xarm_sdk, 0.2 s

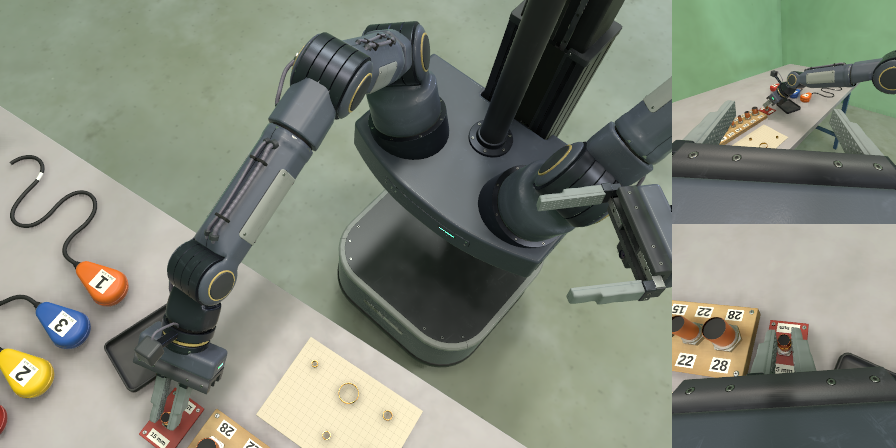R 763 -11 42, 70 27 -66, 36 -93 1, 17. L 322 248 298, 75 -65 -7, -66 -75 -11, 110. Camera 704 252 912, -33 -30 -89, -69 73 1
right.set_servo_cartesian([762.8, -10.5, 42.2, 179.6, -48.3, 21.4])
right.set_gripper_position(128)
left.set_servo_cartesian([322.4, 247.7, 298.0, -121.9, -82.4, -99.2])
left.set_gripper_position(850)

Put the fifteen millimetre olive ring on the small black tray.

right.set_servo_cartesian([762.9, -10.6, 61.2, 179.5, -48.3, 21.5])
right.set_gripper_position(77)
left.set_servo_cartesian([322.2, 247.5, 298.0, -121.6, -82.3, -99.6])
